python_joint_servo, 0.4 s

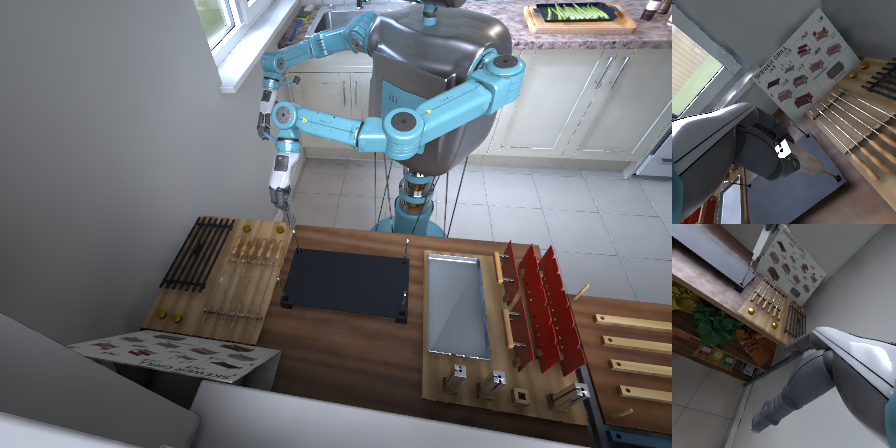R joints -21 66 27 121 75 -63 -8, 386 -403 217, 0 0 -100, 90 43 0, 96, tips 15 -12 123, 21 106 124, 4 106 125. L joints 87 -6 -78 57 38 -100 95, 601 4 280, 1 -1 -100, -78 -63 -1, 19, tips 15 -29 124, 24 -63 125, 6 -63 125. Torso joints 348. Base. Camera 869 610 921, -37 -53 -76, -76 65 -8
right.servo_j([-0.366, 1.148, 0.471, 2.109, 1.313, -1.099, -0.136])
right.gripper.move(0.096)
right.move_thumb(0.015, -0.012, 0.123)
right.move_index(0.021, 0.106, 0.124)
right.move_middle(0.004, 0.106, 0.125)
left.servo_j([1.521, -0.104, -1.356, 0.992, 0.667, -1.750, 1.651])
left.gripper.move(0.019)
left.move_thumb(0.015, -0.029, 0.124)
left.move_index(0.024, -0.063, 0.125)
left.move_middle(0.006, -0.063, 0.125)
torso.move(0.348)
base.move(0.000, 0.000, 0.000)

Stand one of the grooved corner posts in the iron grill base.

right.servo_j([-0.367, 1.147, 0.470, 2.109, 1.312, -1.098, -0.137])
left.servo_j([1.540, -0.091, -1.424, 0.998, 0.737, -1.711, 1.682])
left.gripper.move(0.004)
left.move_thumb(0.016, -0.047, 0.119)
left.move_index(0.022, -0.055, 0.123)
left.move_middle(0.006, -0.054, 0.121)
